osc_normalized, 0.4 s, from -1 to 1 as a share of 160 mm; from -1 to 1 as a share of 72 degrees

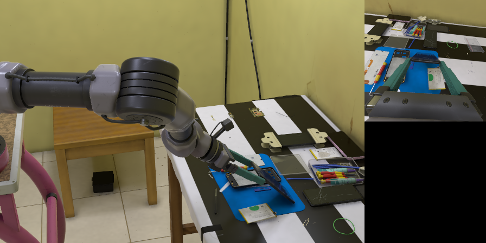R 921 -33 107, 81 1 -58, 1 -100 0, 78. Camera 484 -1167 917, 18 86 -48, 98 -22 -2

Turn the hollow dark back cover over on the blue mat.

[-0.128, -0.003, -0.160, -0.009, 0.226, 0.001, -0.85]
